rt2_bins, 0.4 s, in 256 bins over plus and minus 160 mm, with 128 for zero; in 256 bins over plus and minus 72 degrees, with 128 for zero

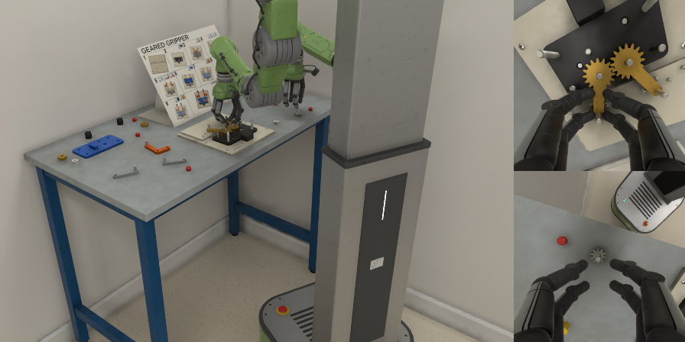R 478 -90 55, 0 0 -100, -68 73 0, 31, tips 19 -23 147, 18 23 147, -18 23 147, -18 -23 146. L 471 179 32, -1 -1 -100, 2 100 -1, 9, tips 19 11 146, 18 -14 146, -18 -13 146, -18 11 146. Base. Camera -1126 855 776, 79 -39 -48, -45 -90 -1

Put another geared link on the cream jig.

0 128 128 128 128 128 128 192 128 128 128 128 128 128 128 128 128 128 128 128 129 128 129 128 128 128 224 128 152 141 127 95 148 127 97 146 127 157 145 128 128 128
